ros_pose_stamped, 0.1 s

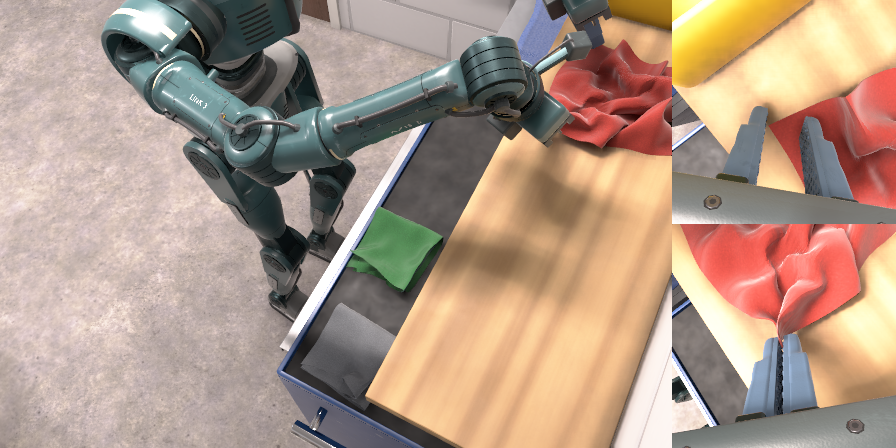R 633 -95 706, 22 49 -84, 91 -41 0, 2. L 631 106 690, 32 26 -91, 65 -76 1, 27. Base. Camera 736 -675 1417, -34 39 -86, 86 49 -12
right_pose: {position: {x: 0.6329, y: -0.0946, z: 0.7060}, orientation: {x: -0.806, y: -0.521, z: -0.237, w: 0.152}}
right_gripper: {position: 0.0023}
left_pose: {position: {x: 0.6306, y: 0.1058, z: 0.6904}, orientation: {x: -0.916, y: -0.340, z: -0.200, w: 0.069}}
left_gripper: {position: 0.0266}
base: {forward: 0.0000, left: 0.0000, turn_left: 0.000}

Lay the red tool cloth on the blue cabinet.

right_gripper: {position: 0.0000}
left_pose: {position: {x: 0.6297, y: 0.1058, z: 0.6874}, orientation: {x: -0.916, y: -0.344, z: -0.195, w: 0.072}}
base: {forward: 0.0000, left: 0.0001, turn_left: 0.000}
